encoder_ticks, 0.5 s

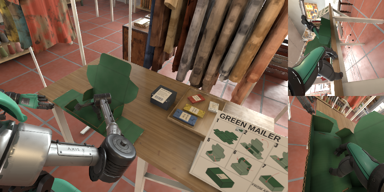R joints 46 37 -71 90 59 -42 -8, 468 -49 17, 1 0 -100, 56 83 1, 51, tips 15 12 124, 23 78 125, 6 78 125, -10 41 64, -21 40 58. L joints -25 44 -8 100 122 -27 -152, 383 257 -13, 77 -4 -64, -10 98 -18, 57, tips 15 -11 124, 23 -82 125, 6 -83 125, -10 -40 66, -22 -39 59. Torso joints 342. Base. Camera 26 -529 714, 68 32 -66, 49 -87 7
2571,2470,1235,3073,2714,1573,1959,51,15,12,124,23,78,125,6,78,125,-10,41,64,-21,40,58,1766,2545,1962,3183,3440,1742,322,57,15,-11,124,23,-82,125,6,-83,125,-10,-40,66,-22,-39,59,342,0,0,2048

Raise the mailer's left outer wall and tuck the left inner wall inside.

2564,2461,1226,3052,2716,1578,1948,49,15,15,124,24,80,125,6,79,125,-10,41,64,-21,40,58,1820,2555,1981,3155,3502,1623,301,57,15,-11,124,24,-83,125,6,-83,126,-10,-40,66,-22,-40,59,343,0,0,2048
